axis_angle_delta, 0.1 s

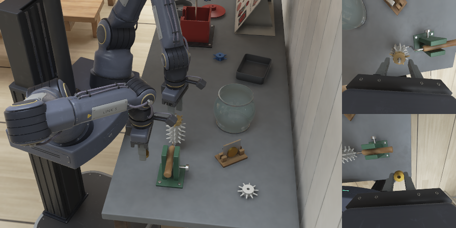R 358 -181 215, 0 0 -100, 28 -96 0, 27. L 353 63 173, 0 0 -100, 0 -100 0, 52. Base. Camera 855 -1061 1250, -31 68 -66, 91 41 -1

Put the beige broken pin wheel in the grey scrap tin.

right position: 0.0 0.0 0.0; gripper: 1.4
left position: 0.0 0.0 -1.4
base: 0.0 0.0 0.0
